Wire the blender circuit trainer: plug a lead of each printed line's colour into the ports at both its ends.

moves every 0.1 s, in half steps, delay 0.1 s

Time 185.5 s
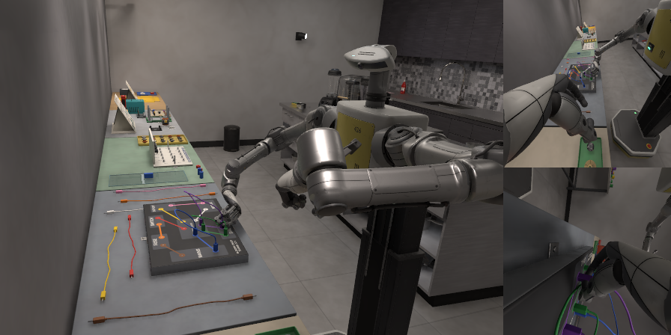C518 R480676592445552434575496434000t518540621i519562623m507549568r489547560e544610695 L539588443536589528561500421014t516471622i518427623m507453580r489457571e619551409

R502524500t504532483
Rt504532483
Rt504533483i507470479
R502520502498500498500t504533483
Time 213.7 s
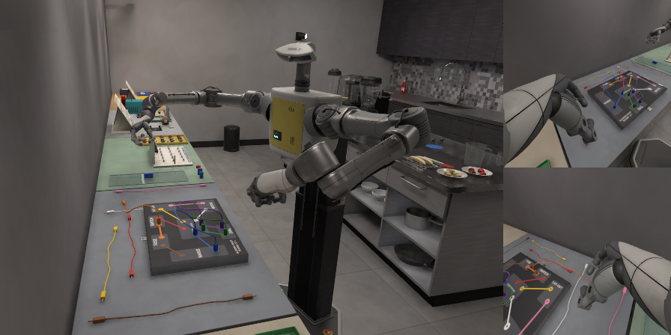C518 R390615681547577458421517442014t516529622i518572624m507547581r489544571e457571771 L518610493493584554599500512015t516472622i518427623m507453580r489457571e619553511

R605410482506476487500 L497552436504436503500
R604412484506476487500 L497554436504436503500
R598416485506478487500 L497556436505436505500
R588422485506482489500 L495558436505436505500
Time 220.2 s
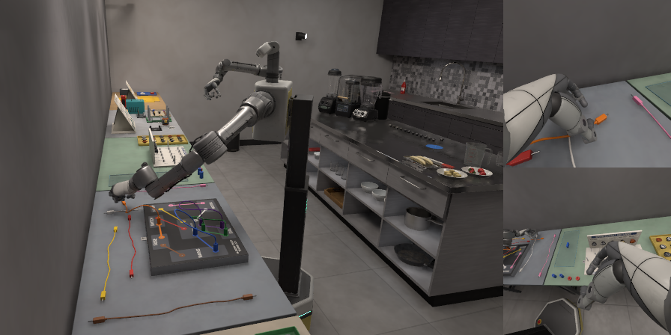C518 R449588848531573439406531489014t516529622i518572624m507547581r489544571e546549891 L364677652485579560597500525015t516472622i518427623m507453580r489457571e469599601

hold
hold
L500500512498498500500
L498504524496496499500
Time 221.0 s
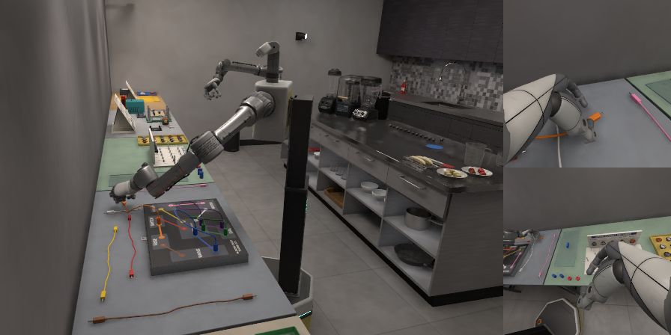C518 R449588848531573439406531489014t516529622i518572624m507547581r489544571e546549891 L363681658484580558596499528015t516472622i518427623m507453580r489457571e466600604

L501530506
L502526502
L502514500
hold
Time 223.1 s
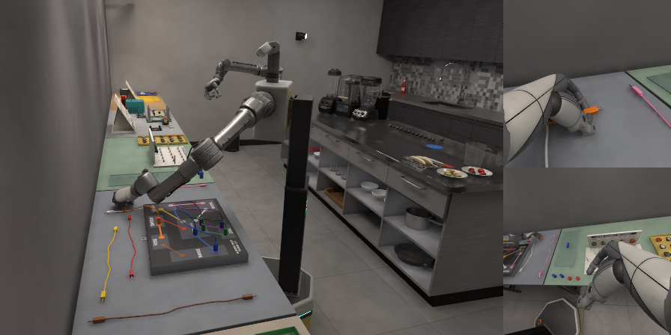C518 R449588849531573439406531489014t516529622i518572624m507547581r489544571e545549891 L362688660484580558596499528000t518461621i519438623m507453576r489457568e465607607

Lt504469484m500500497r500500497
L502500498t504469484m500500497r500499497
L505480495t504469484m500500497r500499497
L508452489498498500500t504469484m500500497r500499497
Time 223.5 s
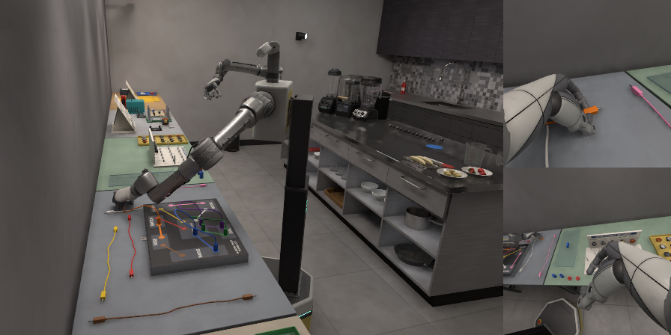C518 R449588849531573439406531489014t516529622i518572624m507547581r489544571e545549891 L362688660484580558596499528000t518461621i519437623m507453572r489456564e465607607

L513418482494494499500t503473487i506526483m500500497r500499497
L520396477488488498500t502478490i504522487m500500497
L528382470477480492500t502478490m500499498r500499498e473332479
L536382458468470484500t502474488i505524485r500498499
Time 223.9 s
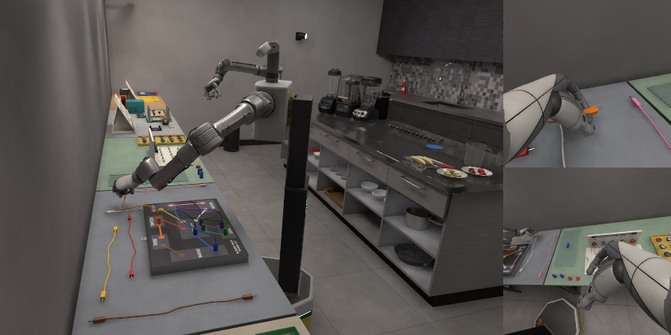C518 R449588848531573439406531489014t516529622i518572624m507547581r489544571e546549891 L365671656482584551594500534000t518461621i519438623m507453569r489455560e465590601

L548398438461462479500t503471486i505527482m500498499
L562424426456458472500t504469484i506529479
L570458417457456466500t503469483
L571486411460456462500t503469483
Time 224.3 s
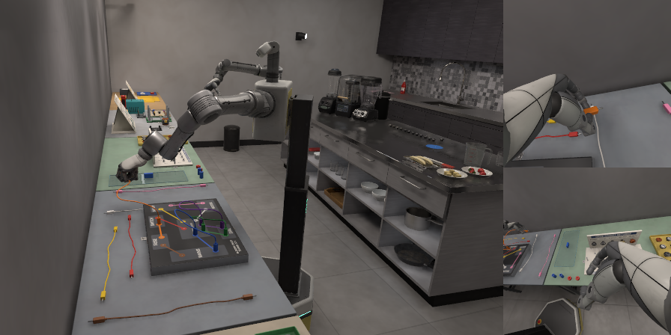C518 R449588849531573439406531489014t516529622i518572624m507547581r489543571e546549891 L375652642485597521581499559000t518461622i519438623m507451567r489453560e464560599

L565502408463456459500t504469483
L561504411465458457500t504469483
L561504411467458455500t504469483
L561504409472456454500t504469483e465502522
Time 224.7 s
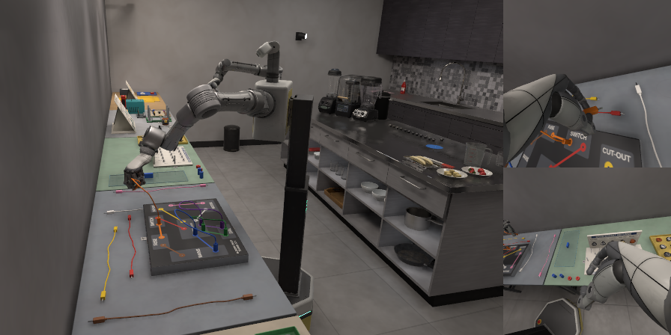C518 R449588848531573439406531489014t516529622i518572624m507547581r489544571e545549891 L390653621511599496557497582001t518461622i519438623m507451567r489453560e463555600

L563506408476456451500t504469483e463506524
L564506404479458449500t504469483e463512524
L565506398483458448500t504469483
L570508393489458447500t504469483
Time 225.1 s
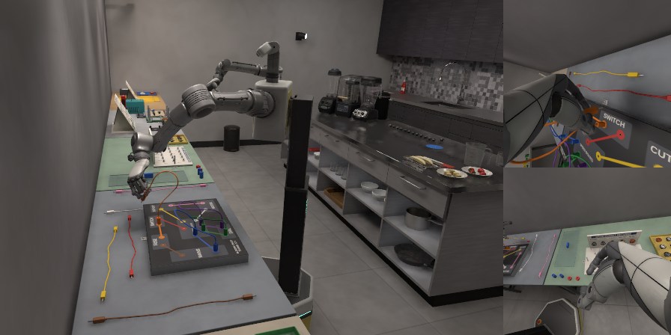C518 R449588848531573439406531489014t516529622i518572624m507547581r489544571e546549891 L405654601547588490528496596001t518461622i519438623m507451567r489453560e458555603

L573510389493460450500t504469483
L573516389496464457500t504469483
L566538402497474469500t504469483
L555556421500484480500t504469483
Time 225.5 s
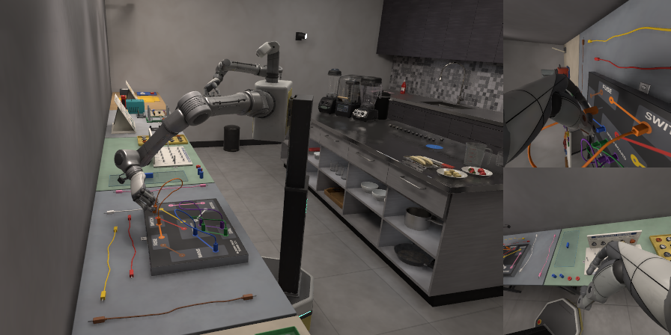C518 R449588848531573439406531489014t516529622i518572624m507547581r489543571e546549891 L421656579574567504499495600000t518461622i519438623m507451567r489453560e454562606

L535556451t504469483
L516546480498500498500t504469483
L505532495t504469483
L502520498t503471484i506528480e488516512
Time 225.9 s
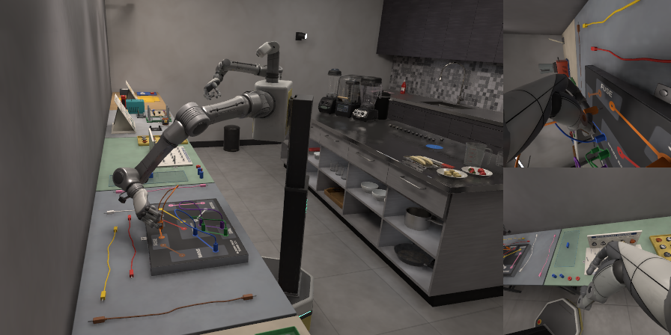C518 R449588848531573439406531489014t516529622i518572624m507547581r489544571e546549891 L427667570578562508493495600000t518461622i519438623m507451567r489453560e452572607

L502508498t502476488i505524485m500500499
Lt502481492i504519489m500500498r499499499
Lt501486495i503514493
Lt501486495i503514493m500500501
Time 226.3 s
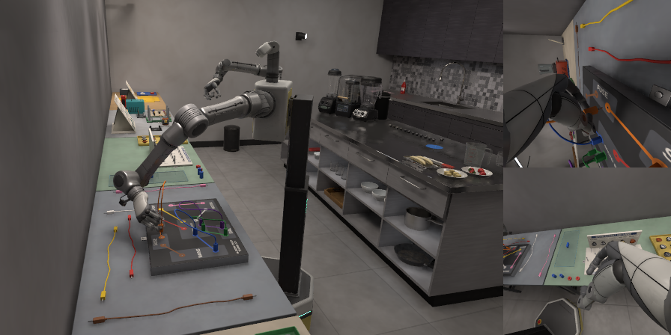C518 R449588848531573439406531489014t516529622i518572624m507547581r489544571e546549891 L427669570578562508494495600001t518461622i519438623m507451566r489452559e451574608

Lt501486494r500501500
Lt501486494
Lt501486494r501501501
Lt501486494
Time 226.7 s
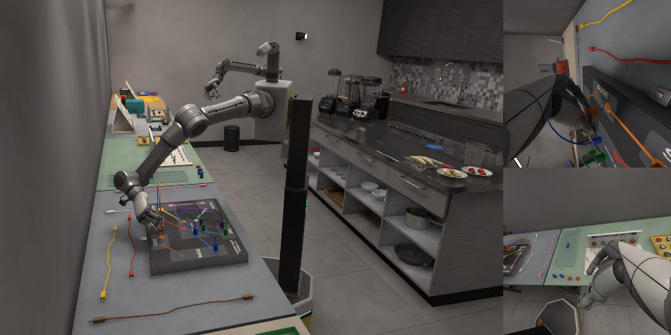C518 R449588848531573439406531489014t516529622i518572624m507547581r489544571e546549891 L427669570578562508494496600001t518461622i521438623m507451567r488453559e451574608

Lt501486494r500500501
Lt501486495
Lt501486495
L502502500t501486495
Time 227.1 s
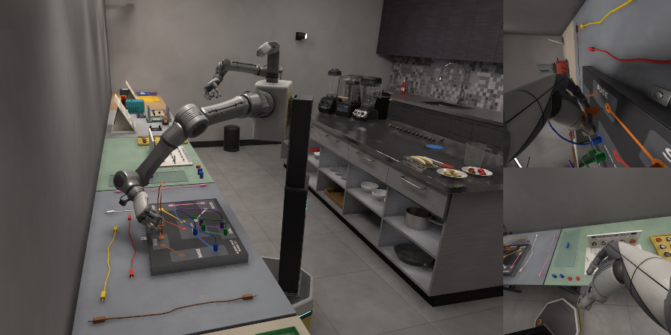C518 R449588848531573439406531489014t516529622i518572624m507547581r489544571e546549891 L427669570578562508494496600001t518461622i521438623m507451567r489453560e451574608

L502508502t501486494
L500510502t501486494
L500506500t501486494
L502504500t501486495
